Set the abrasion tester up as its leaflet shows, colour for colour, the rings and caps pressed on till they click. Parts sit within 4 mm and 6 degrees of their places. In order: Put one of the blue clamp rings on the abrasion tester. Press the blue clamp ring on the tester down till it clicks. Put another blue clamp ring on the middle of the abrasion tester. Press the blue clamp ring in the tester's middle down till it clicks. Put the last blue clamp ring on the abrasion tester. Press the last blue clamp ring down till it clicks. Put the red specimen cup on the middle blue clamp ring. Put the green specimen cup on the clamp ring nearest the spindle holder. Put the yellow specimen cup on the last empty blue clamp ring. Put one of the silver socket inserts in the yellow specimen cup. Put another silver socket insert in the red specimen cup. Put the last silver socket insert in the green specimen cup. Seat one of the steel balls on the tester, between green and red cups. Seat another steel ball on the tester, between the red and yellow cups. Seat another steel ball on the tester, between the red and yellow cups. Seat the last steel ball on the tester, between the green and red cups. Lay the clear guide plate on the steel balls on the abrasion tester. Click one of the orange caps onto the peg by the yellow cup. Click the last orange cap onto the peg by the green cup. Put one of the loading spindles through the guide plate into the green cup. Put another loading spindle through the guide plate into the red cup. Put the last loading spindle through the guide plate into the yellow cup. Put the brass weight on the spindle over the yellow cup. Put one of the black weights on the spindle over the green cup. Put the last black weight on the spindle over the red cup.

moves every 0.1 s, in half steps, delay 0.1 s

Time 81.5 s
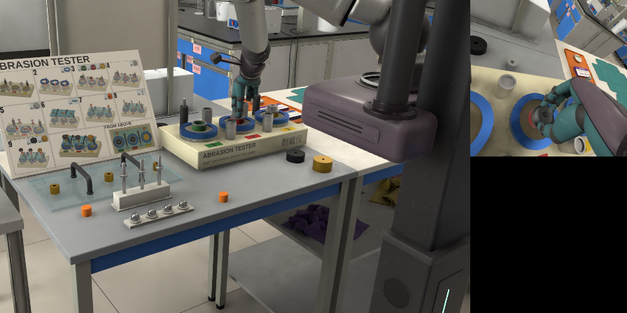C523 R510623616496600499492500600022t515526624i525564626m506562625r490542556l478541551e504511527

R503500499
hold
R503502499t501508498i499494498m500498499
Rt501500500i500499500m500499500
Rt500498500i500502500m500502500
R503502499t500496500i500505500m500504500
R503492499500498500500t500491500i500514499m500512500r500499502l500499501
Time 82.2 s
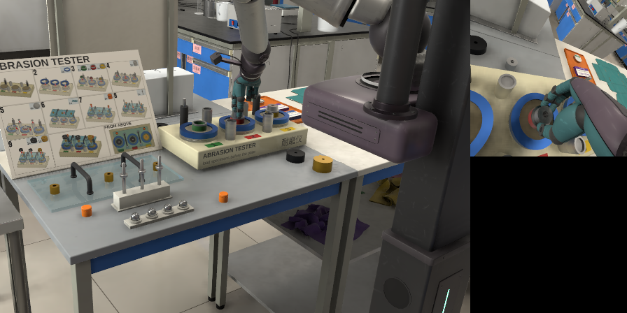C523 R510623616496600499492500600026t515523625i525565626m506563625r490542556l478541551e504511527

R502470501500496500500t500487500i499518499m500520501r501497503l501498505e508478497
R495452507500488500500t500492500i499512499m500518500r500499506l500499504e516464498
R481440518502474501500t500497500i499504500m500507500r500499504l500499503e519462506
R467452531503462499500i500499500r500500503l500500502e515478520
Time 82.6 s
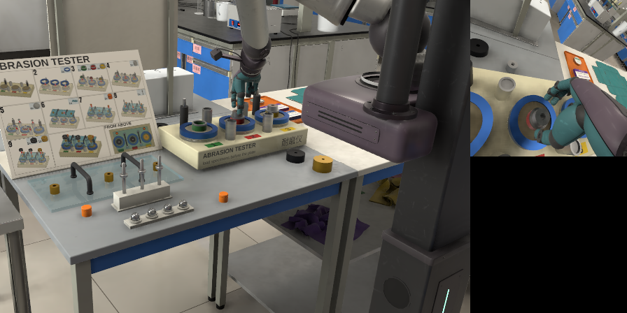C523 R509619617496600499489501599055t515512625i524582625m506583625r490540561l478540555e505509526

R452472545503454499500m500497500r500500502e507504534
R442496553501450498500r500500502l501500502e502528546
R434512557501450498500r500500502e499544554
R434520557501450498500r500500502l500500502e501552559
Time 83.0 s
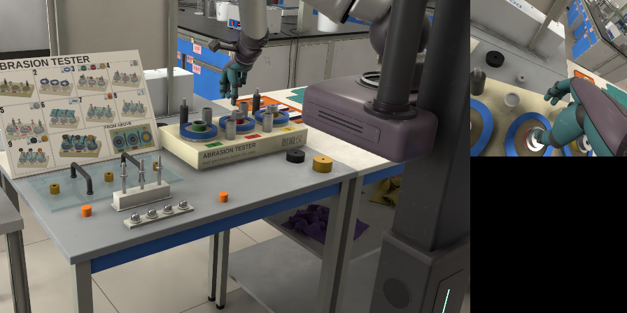C523 R502615623497600499466500594053t515513625i524581625m506580625r490540564l478539557e507507530

R434524557502450501500r500500502l500500502e504554563
R434526557502450501500e508558567
R434526557502450501500e512560568
R434528557502448501500e517564573
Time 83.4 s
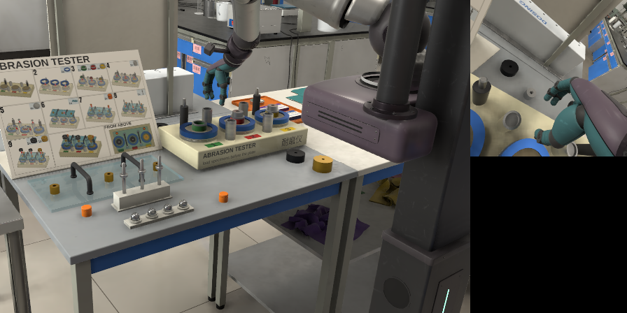C523 R491619633498600499442500582053t515513625i524581625m506580625r490540566l478539559e507515539

R435530555502448501500
R440540553502448501500
R447552547500450500500
R460560537502452501500
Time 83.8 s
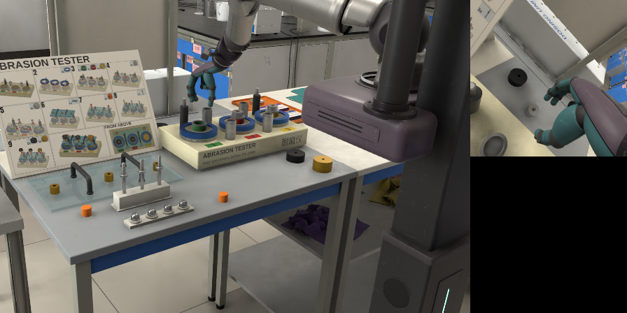C523 R480625642499600499420500560053t515513625i524581625m506580625r490540566l478539559e511528553

R473564523502458501500
R486552513502468501500
R494534504502480501500
hold
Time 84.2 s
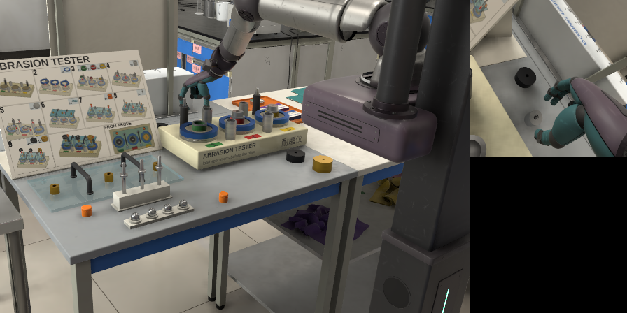C523 R476634645500600500410500543053t515513625i524581625m506580625r490540566l478539559e515539561

hold
hold
hold
R504516502t500505500i500495500m500496501
R504532502
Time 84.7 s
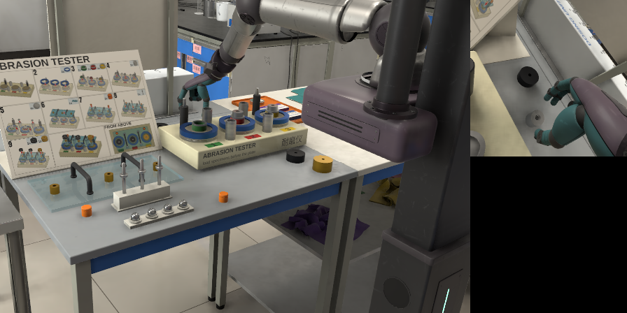C523 R476634645500600500409500542053t515513625i524581625m506580625r490540566l478539559e516539561

R504544502t500505500i500495500m500495500
R502544501t500505500i500495500m500494500
R502536501t500504500i500495500m500494500
R502526501500500500500t500504500i500495500m500495500
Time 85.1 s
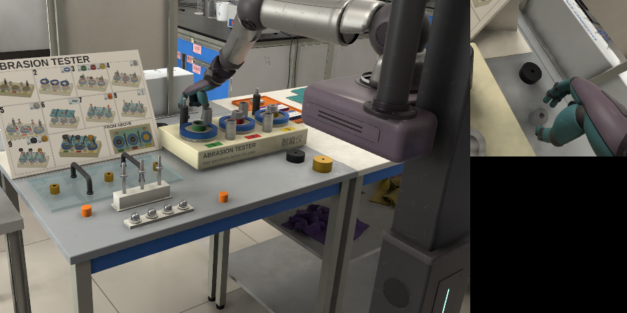C523 R476641646500600500409500542039t515519625i524574625m506573625r490540566l478539559e517545563

Rt500505500i500495500m500494500
R503506499t500505500i500495500m500494500
Rt500505500i500495500m500495500
Rt500505500i500495500m500494500
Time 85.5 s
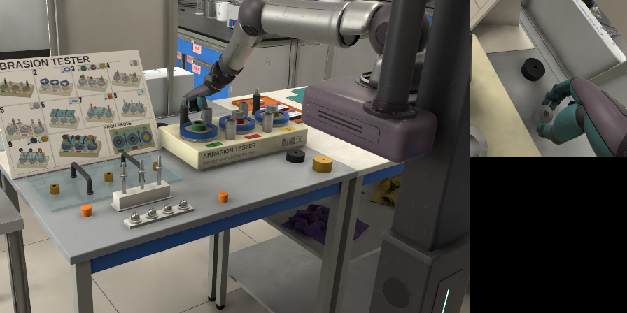C523 R476644646500600500409500542029t515524625i524568625m506567626r490540566l478539559e518546564

Rt500502499i500499499m500498499
Rt500508498i499497499m500497498r500500499l501500499
Rt501514496i499495498m500495497r500500497l501500497
Rt501516496i499494498m500493497
R503496499r500500497l501500497
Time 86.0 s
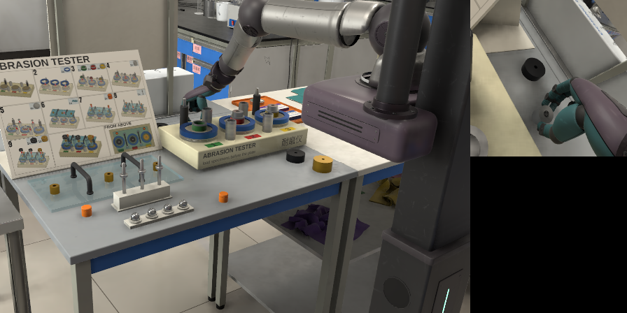C523 R476644646500600500409500542025t515526624i524566625m506565625r490540565l479539558e518546564

R503480499500496500500i499494499r500500497l501500498
R503460497500490500500l500500498
R502432494500478500500r500500497l500500498
R502412490500468500500
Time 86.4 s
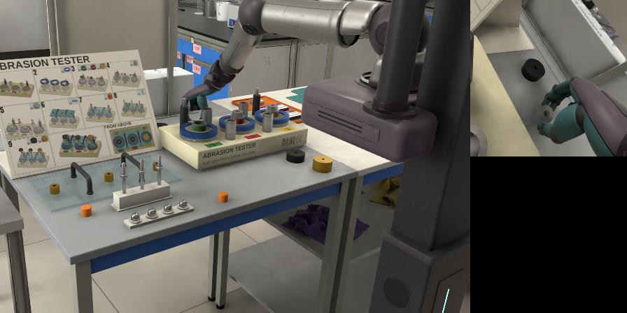C523 R476642646500600500408500540024t515526624i524566625m506565625r490540561l479539555e518545563

R506398481500458500500i499493498r500501497l500501498
R508392471499452502500
R508394456499450502500
R510400441497448501500r500501499l500501499
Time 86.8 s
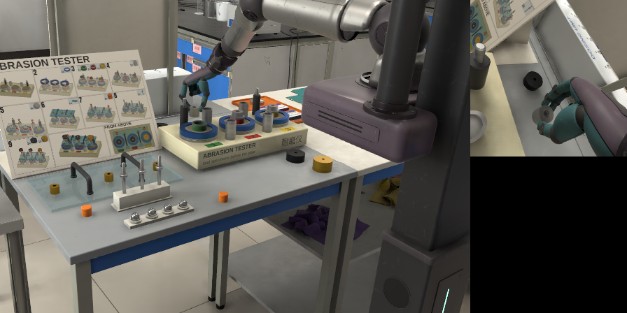C523 R477626643500600500402500518024t515526624i524565625m506565625r490540558l479540552e518534563

R511412424498448499500
R513424414498448499500
R516438402500448500500r499501499l500501499
R516448396500448500500
